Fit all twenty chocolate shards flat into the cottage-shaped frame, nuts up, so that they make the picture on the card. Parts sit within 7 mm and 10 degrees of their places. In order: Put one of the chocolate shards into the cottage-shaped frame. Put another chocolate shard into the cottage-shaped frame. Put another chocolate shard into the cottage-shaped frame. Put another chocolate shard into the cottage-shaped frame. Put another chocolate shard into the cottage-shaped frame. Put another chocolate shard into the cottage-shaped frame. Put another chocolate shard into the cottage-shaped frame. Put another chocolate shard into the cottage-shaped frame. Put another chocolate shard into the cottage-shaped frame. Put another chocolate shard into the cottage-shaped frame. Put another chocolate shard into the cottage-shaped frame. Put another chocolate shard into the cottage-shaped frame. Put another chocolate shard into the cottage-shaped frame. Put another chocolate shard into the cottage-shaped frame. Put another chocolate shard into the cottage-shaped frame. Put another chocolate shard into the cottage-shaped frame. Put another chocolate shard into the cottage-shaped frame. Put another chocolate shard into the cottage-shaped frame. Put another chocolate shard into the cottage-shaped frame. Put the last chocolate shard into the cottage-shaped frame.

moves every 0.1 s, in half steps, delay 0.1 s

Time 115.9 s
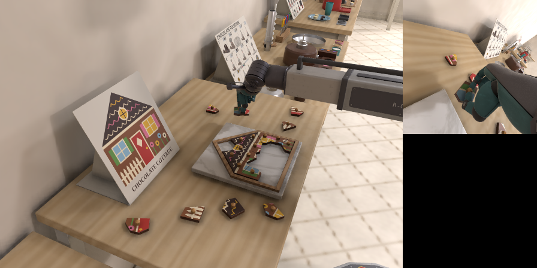C534 R546664535498600500496500600000t517536604i519558604m507533571r492529565l483531557e573611498

R516502370497544498500
R517500369497542498500
R519500370497542498500
R517500371498542499500
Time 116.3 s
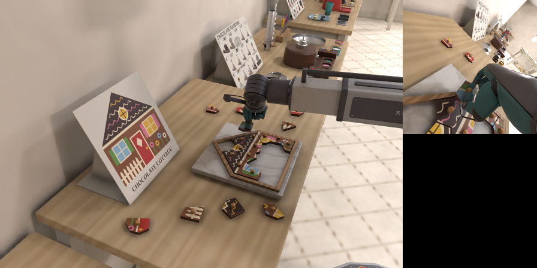C534 R549664511498600500523500597000t517536604i519558603m507533570r492529564l483530557e570611474

R516502373497542498500
R516504378497540498500
R514508394497536498500
R511516413497530498500
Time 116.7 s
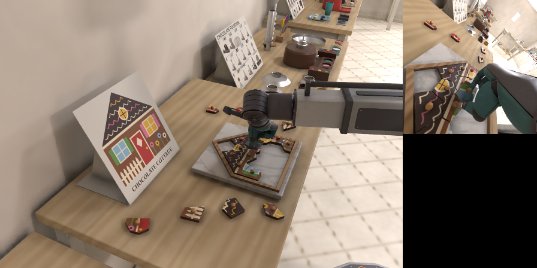C534 R553664485498600501551500586000t517536604i519558603m507533570r492529564l483530557e567611454

R508524442496520499500
R503526471
R501518491498504499500
R498508499498502499500t500504498i501495498
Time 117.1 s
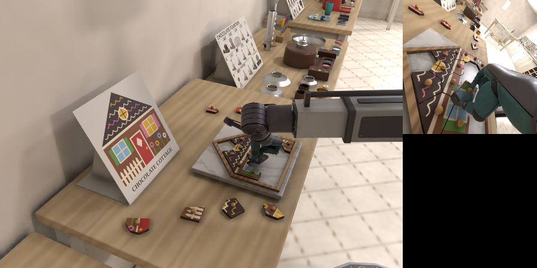C534 R554668471498600501563501577000t517536604i519558603m507533570r492529564l483530557e566614444

Rt500502498i500497498m500500501
Rt500501499i500497499m500500503r499501501l501500503
Rt500501498m500500505r499501502l501501505
Ri501496498m500500505r500501503
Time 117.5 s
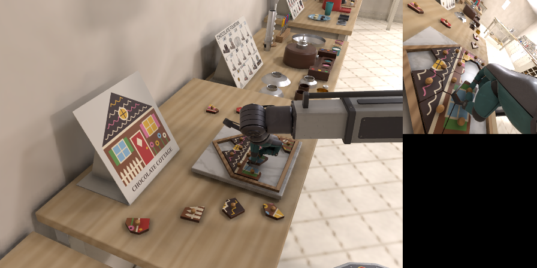C534 R554669471498600500564501577000t517536604i519559604m507533571r492529565l483530557e565615444

Rr500500502l501500504
hold
hold
R502504501501504498500t500501499m500501502
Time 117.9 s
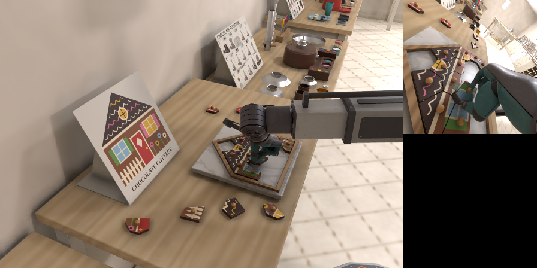C534 R554669471498600500564501577000t517536604i519559604m507533576r492530569l483531562e565615444

R502510501504510498500
R502512501504508498500
R501510503
R501508503
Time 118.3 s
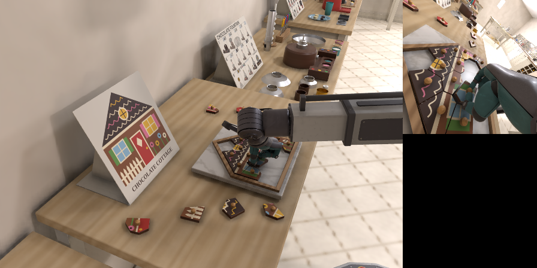C534 R555671471499600502567499574000t517535604i519559604m507534578r492530570l483530562e564617444

R499510502
R499510502
R499508502
R499506502
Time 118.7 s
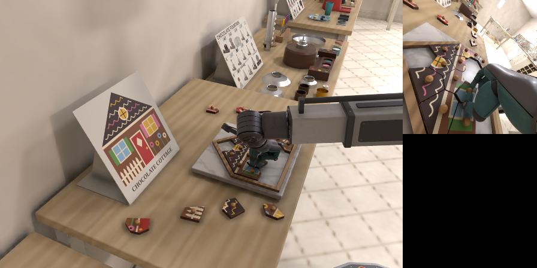C534 R554673471500600502567499574000t517535604i519559604m507534578r492530570l483530562e563619444

hold
hold
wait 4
R498502503t500501500i500498499r500500499l500500501
R498504503t500501500i500499500r500500499l499500500
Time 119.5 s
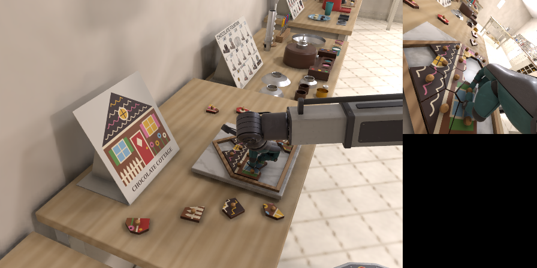C534 R554674470499600502567499574000t517535604i519559604m507534578r492530570l483530562e563620444

Rt500499500i500501500r499500500l501500500
R501502503r500500501l501500500
Rt500498500i500501500r501500500
Rt500498500i500502500r500500499
R501498503t500494501i499506501r499500500l500500501
R501496503t499490501i498510502m500501503r499501503l499501504
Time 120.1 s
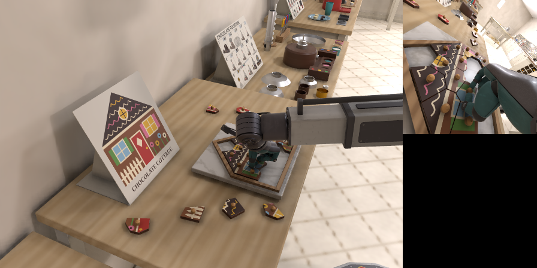C534 R554674471499600502567499574000t517534604i519560604m507534578r492530570l483530562e563620444

R501492503t500492500m500501505l500501505
R499486502t500498499i499503500m500501506r500501503l500501505
R497476501m499501505r500501503l500501505
R492468494500498500500t500502500r500501503
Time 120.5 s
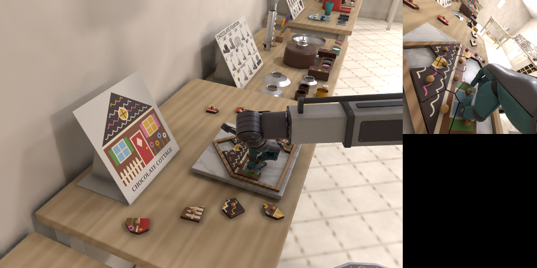C534 R554673471499600502567499574012t517525604i517569606m507535582r492531573l482531565e563619444

R474468475500492500500m500501502
R452474453498486499500r500500502l500501502
R431486434498480499500m500501501
R419494420497478501500
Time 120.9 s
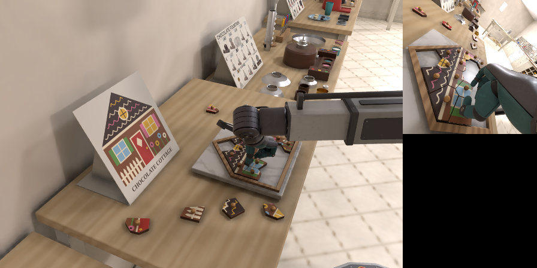C534 R550667467499600502564499576011t517527604i517569605m506535586r492532577l482532569e559614439

R413500414497476501500
R412500413497474501500
R412500413499474502500
R412500413499474502500
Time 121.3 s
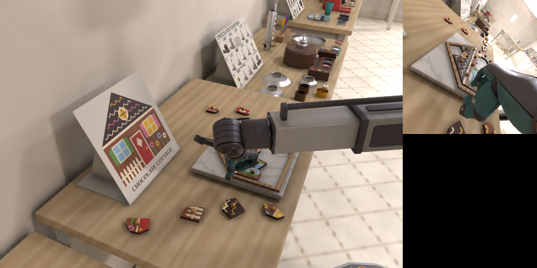C534 R531666447500600501549499587011t517527604i517569605m506536586r492532578l482532570e545613422

R413504414497474501500
R417508419497476501500
R429518430497480501500
R445528446497484501500
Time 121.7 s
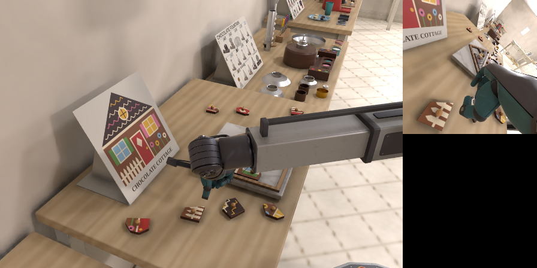C534 R513666429500600501533499594011t517527604i517569605m506536586r492532578l482532570e532614405

R465532469497490501500
R485528487499494502500
R496516499
R499506502
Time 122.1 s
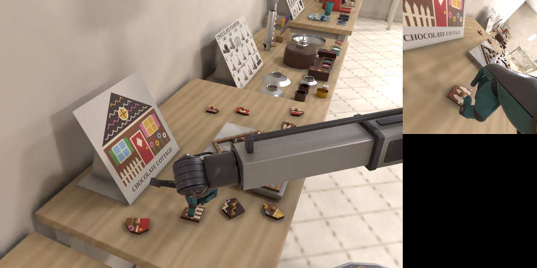C534 R505672421501600500525500597011t517527604i517569605m506536586r492532578l482532570e526619398

hold
hold
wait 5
R501498506
hold
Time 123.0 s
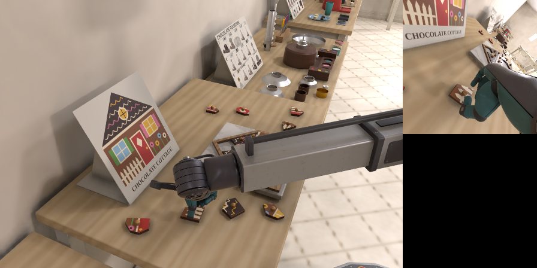C534 R504673421500600500525500597011t517527604i517569605m506536586r492532578l482532570e526620398

hold
hold
R499510502t500503500i500497500
R499520504t501505500i501495500
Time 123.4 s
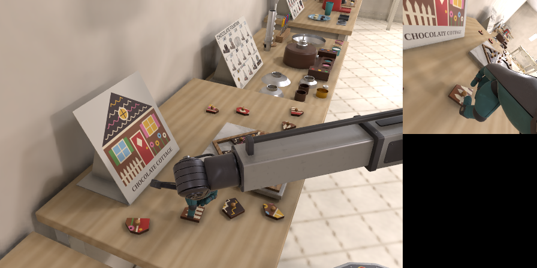C534 R505673421500600500525500597011t517527604i517569605m506536586r492532578l482532570e526619398

R499524504
R499524504t500503500i501495499
R499518502i501495499
R501510503t500501500i501495499
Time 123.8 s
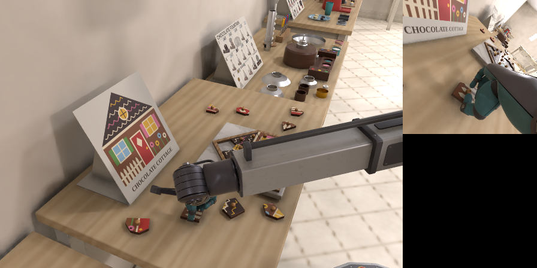C534 R504678421500600500525500597002t518532604i519563605m506536586r492532578l482532570e526624398

Rt500502500i500495499
Rt500503500i500495499
Rt500499500i499500500
Rt500501498i500498498m500500499r500499499l501500500
R499496502t501504497i501496497m500498496r500499496l501499497
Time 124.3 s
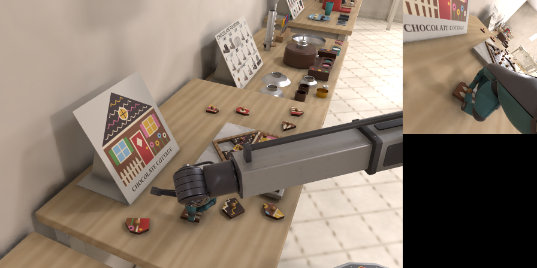C534 R504679421500600500525500597000t517533604i519558604m506536586r492532578l482532570e526625398

R499490502t501506497i501495497m500498496l502499496
R501480503t500505498i501495497m500498496r500499496
R505468506i501494497m500498496r500499496l502500496
R518452512m500499496r500499496l501499496
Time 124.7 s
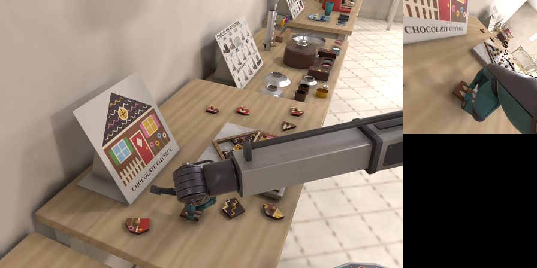C534 R504678421500600500525500597000t518535603i519558603m506535583r492531575l483531567e526623398

R534442521500502500500m500499496r500499496l501499496
R562448537500504500500m500499496r500499496l501499496
R587462550500506500500m500499496r500499496l501500497
R603480558500508500500m500499496r500499496l500500498
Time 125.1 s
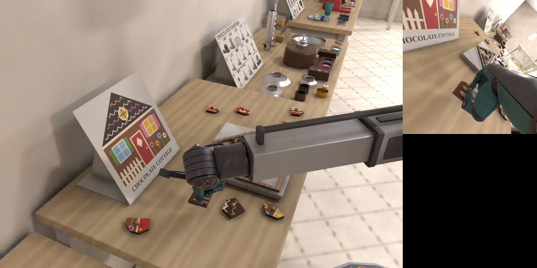C534 R512667425500600500526500597000t518536604i519558604m507533577r492529570l484530561e533614402

R608492562500508500500m500499496r500499496l500500498
R610500565500508500500
R610502565500508500500m500500497r500500497l500501499
R607500563501508498500
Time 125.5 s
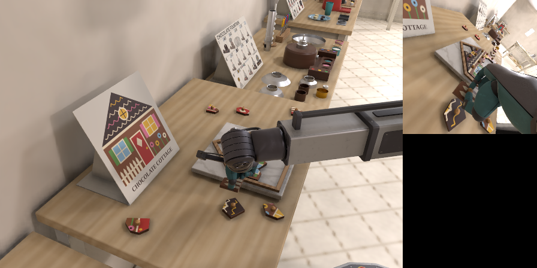C534 R534664437499600499531501595000t518536604i519558604m507532573r492528567l483530558e554611413

R603502558501508498500
R590508552501508498500m500501499r500501498l501500500
R573516542500506500500
R544522528
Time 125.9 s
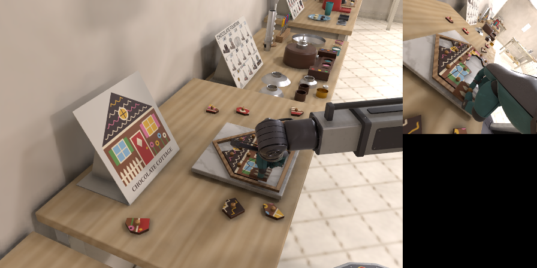C534 R555665449498600500536501593000t518536604i519558604m507532571r492528565l483531557e574612424

R523524516501502498500
R509516508
R502506504
hold
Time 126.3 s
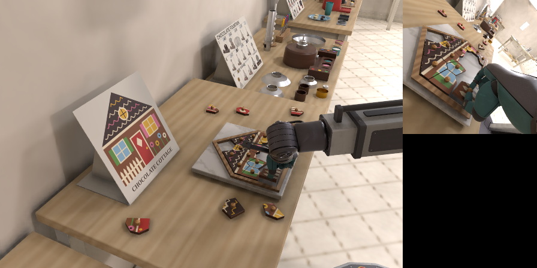C534 R562669453499600500538500593000t518536604i519558604m507533570r493529564l483531557e580615427

hold
hold
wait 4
R499506504499494502500
R498510503498490503500
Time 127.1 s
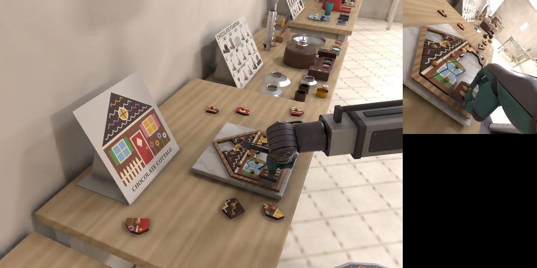C534 R561669453499600500537500593000t518536604i519558604m507533570r493529564l483531557e580615426

R501510503499492502500
R501510503
R501510503
R501510503
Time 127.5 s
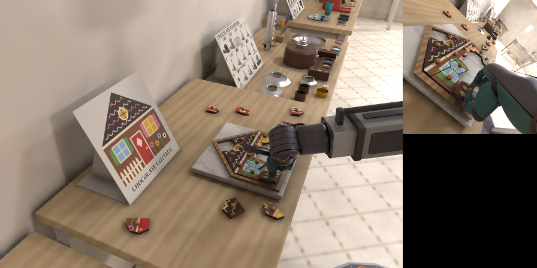C534 R561672453498600499533501594000t518536604i519558604m507533570r493529564l483531557e582617427

R499510502
R499508502
R499506502
hold
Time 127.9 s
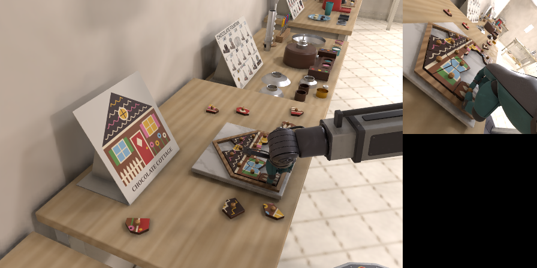C534 R561673453498600499533501594000t518536604i519558604m507533570r493529564l483531557e581618427

hold
R501500503
hold
hold
hold
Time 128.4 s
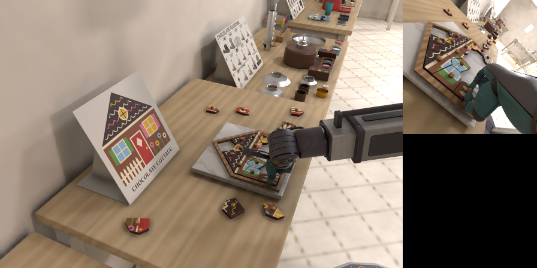C534 R561674453498600499533501594000t518536604i519558604m507533570r493529564l483531557e581619427

R501500503t499502499i500497499
R501502503t499500500i500501500r500500501
Rt500499500r500500499
Rr500500499
Rt501498500i500501500r500500499
Rt500498500
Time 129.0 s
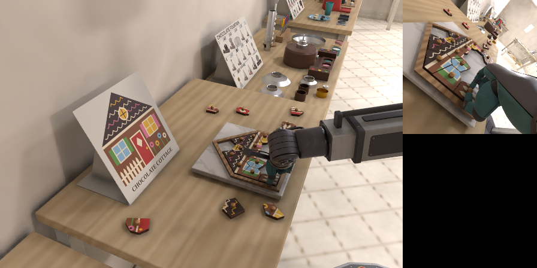C534 R561674453498600500533501594000t518535604i519560604m507533570r493529565l483531557e581619427

R501498503t500494500i499505501m500500501r500500501l500500501
R501496503t499491501i498510502m500502505r499500503l500500506
R499492502t499493501i498509502m500501510r499502509l500499507
R499486502t499498500i499505501m500502512l499501508
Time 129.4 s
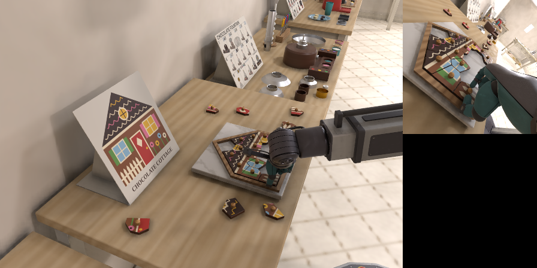C534 R561674453498600499533501594009t518527605i518567605m507534573r492529568l483530560e582619427

R500478500t500501499i500501500r499501506
R501470491500496500500i500499499m500501503r499501503l500501503
R498470467500486500500m499501503r500501503l500501502
R496474439499476497500i500499500l500501502
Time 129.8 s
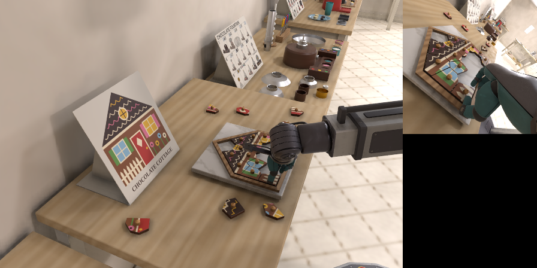C534 R561668451498600500531501595011t517527604i517569605m507535583r491531576l482531566e582615426

R494488413499468497500m500501503r500500502l500501502
R492500402501464498500m500501502l500501503
R494516413500466500500
R495528433498474499500
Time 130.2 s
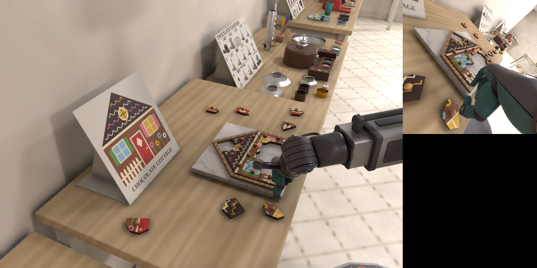C534 R560667433499600500508500600011t517527604i517569605m506536586r491531578l482532569e585613412

R497534462498484499500l500500501
R498530482
R499518497
hold
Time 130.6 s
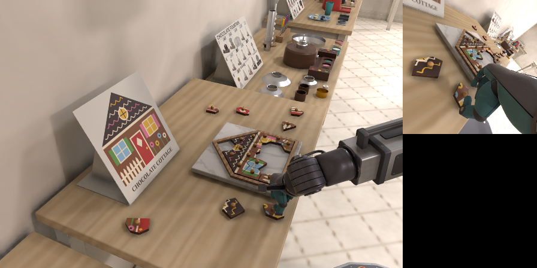C534 R559673425500600500498500600011t517527604i517569605m506536586r491531579l482532570e587618404

hold
hold
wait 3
R502510501t500503500i500496499
R503520502t500505500i501495499
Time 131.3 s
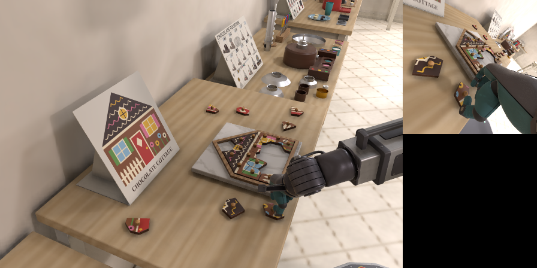C534 R559673425500600500498500600011t517527604i517569605m506536586r491531579l482532570e587618404

R501524503499500497500i501495499
R501522503i501495499
R501516503i500496499
R501508503t500502500i500496499
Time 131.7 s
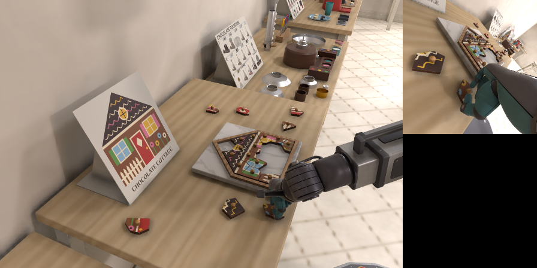C534 R559678425501600500498500600003t517532604i518563604m506536586r491531579l482532570e587622404

R501504503t500503500i500496499
Rt500504500i500496500
Rt500501500i500500501
Rt500501499i500499499m500500499r500500498
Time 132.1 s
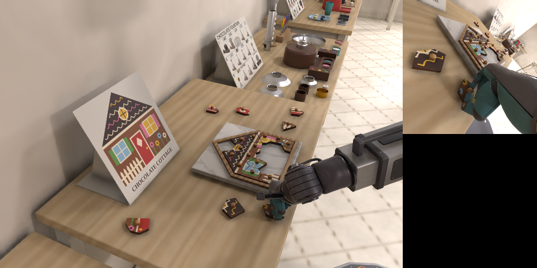C534 R560679425501600500498500600000t517534604i519559604m506536586r491531579l482532570e587623404

R501498503t501503497i501496497m500498496r500499496l501499497
R501492503t501504497l502499496
R499478504500498500500t500505498i501494498m500498496r500499496
R498464506500494500500m500498496r500499496l502499496
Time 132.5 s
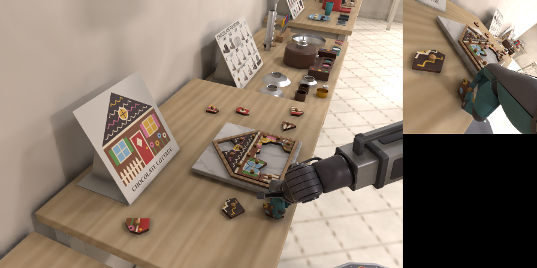C534 R560678425501600500498500600000t518535603i519559603m506535583r491530576l482532567e587622404

R489448517500480500500m500499496r500499496l501499496
R475442529499464502500i501494497m500499496r500499496l501499496
R451452544499448502500m501499496r500499496l501499496
R428468555499434502500m501499496r500499496
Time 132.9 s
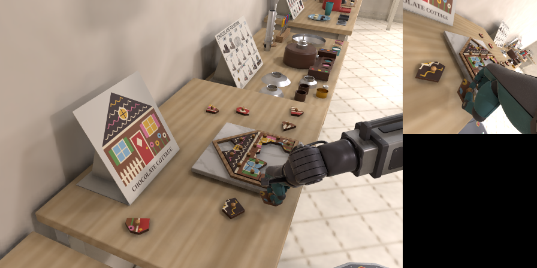C534 R556667429501600499480501598000t518536604i519558604m506533578r492529571l484530562e589615407

R424484565499424502500m500499496r500499496l500500498
R432494572499420502500m500499496r500499496
R443498577501420503500
R450500580499420504500m500500497r500500497l500501499
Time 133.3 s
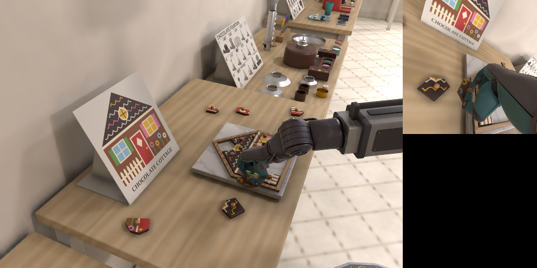C534 R543665440502600499438502578000t518536604i519558604m507532574r492528568l483530559e587611423

R462500581498420503500
R471500582498420503500
R483498582498422503500m500501499r500501498l501501500
R494498583498422503500
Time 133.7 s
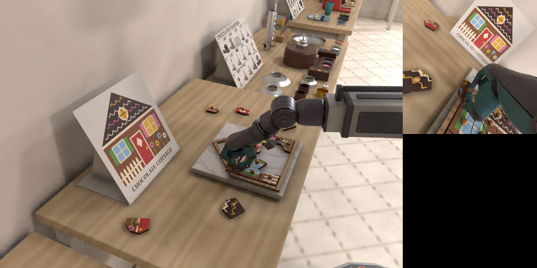C534 R534665458502600499403502525000t518536604i519558604m507532571r492528566l483531557e585611447

R507500582498420503500
R518500580497420501500i501494496r500500497
R530500574497420501500
R540500569497420501500
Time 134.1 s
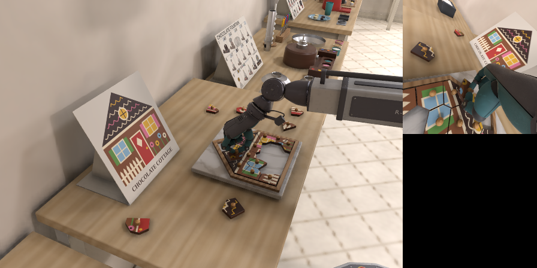C534 R536664474502600500405502468000t518536604i519558604m507533570r492529565l484531556e583611473

R552500562497420501500
R563500557497420498500
R572500551498420496500
R578502546499420497500
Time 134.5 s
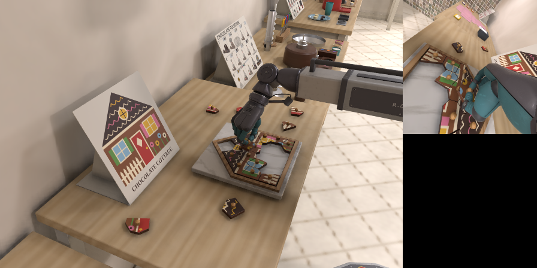C534 R547664487501600500438501422000t518536604i519558604m507533570r492528564l483531556e582611495

R583502537499420497500
R585504529498424496500
R577510521498434496500
R565516515498444496500
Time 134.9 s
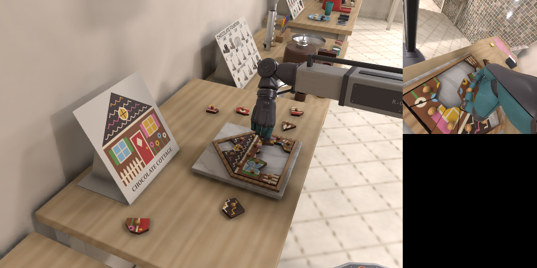C534 R564665493501600501488501401000t518536604i519558604m507533570r492528564l483531556e583612505

R543520512501460496500
R519522511501476496500
R504516508
R502508504499496497500
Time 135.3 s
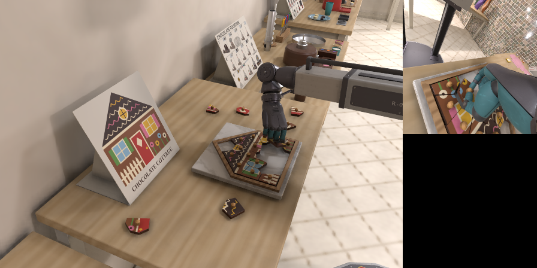C534 R572669495502600501513501401000t518536604i519558604m507533570r492528564l483531556e583615507

R502502501
hold
hold
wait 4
R499502502501500503500
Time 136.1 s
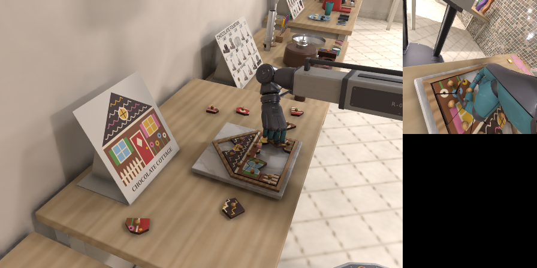C534 R572669495503600501514501401000t518536604i519558604m507533570r492528564l483531556e582616507

R497506501501498506500
R498510499
R500510500499500502500
R501510503
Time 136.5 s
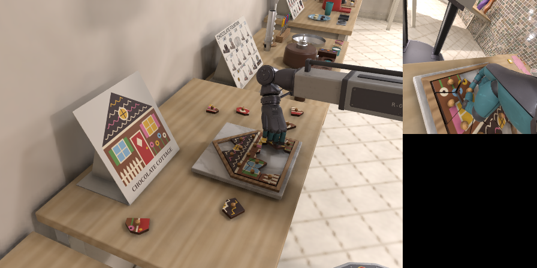C534 R571671495500600502515502401000t518536604i519558604m507533570r492528564l483531556e583617506

R501510503
R501508503
R502508504
hold
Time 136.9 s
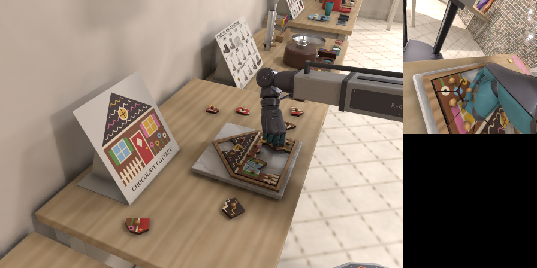C534 R571673495500600501514501401000t518536604i519558604m507533570r492528564l483531556e583619507

R501504503
hold
R501500503
hold
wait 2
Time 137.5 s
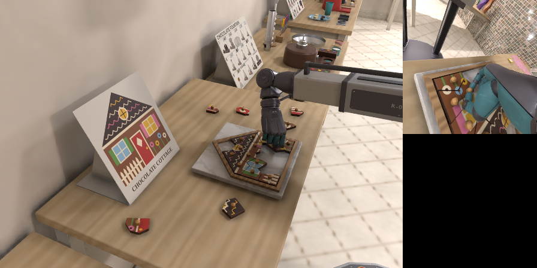C534 R571674496500600501514501401000t518536604i519558604m507533570r492528564l483531556e583619507

Rt500502499i500497499r500500499
R501502503t501500500i500500499r500500501l500500499
Rt500499500i500501500r499500500l500500499
Rr500500499l500500501
Rt500498500r500500499l500500501
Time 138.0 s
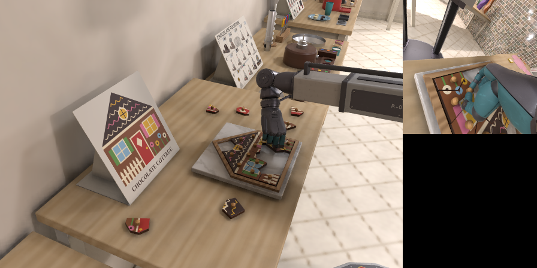C534 R571674496500600501514501401000t518535604i519560604m507533570r492528565l483531556e583619507

Rt500498500i500501500
R502498501t500495500i499505501m500500501r500500501
R502494501t499492499i498510501m500502505r499501505l500499505
R499490502t500495500i499508501m499501510l500500509
